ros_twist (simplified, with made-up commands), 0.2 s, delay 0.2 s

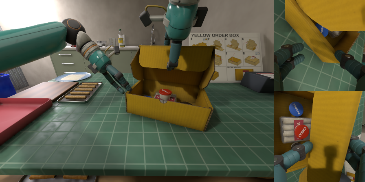R 514 -98 165, 52 -8 -85, 83 -15 53, 39, tips 0 -20 142, 12 38 147, -12 34 147. L 532 41 71, -13 -66 -74, -85 -32 43, 56, tips 0 37 146, 12 -36 146, -12 -35 147. Base. Head 0 26. Camera 194 0 221, 90 0 -43, 0 -100 0

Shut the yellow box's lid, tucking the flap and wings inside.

right_twist: {linear: {x: -0.002, y: 0.001, z: -0.004}, angular: {x: -0.01, y: -0.02, z: -0.01}}
right_gripper: {position: 0.000}
right_thumb: {thumb_x: 0.000, thumb_y: 0.084, thumb_z: -0.043}
right_index: {index_x: 0.000, index_y: -0.069, index_z: -0.023}
right_middle: {middle_x: 0.000, middle_y: -0.069, middle_z: -0.026}
left_twist: {linear: {x: 0.000, y: 0.000, z: 0.000}, angular: {x: 0.00, y: 0.00, z: 0.00}}
left_gripper: {position: 0.041}
left_thumb: {thumb_x: 0.000, thumb_y: 0.000, thumb_z: 0.000}
left_index: {index_x: 0.000, index_y: 0.000, index_z: 0.000}
left_middle: {middle_x: 0.000, middle_y: 0.000, middle_z: 0.000}
cmd_vel: {linear: {x: 0.000, y: 0.000}, angular: {z: 0.00}}
head: {pan: 0.00, tilt: 0.00}
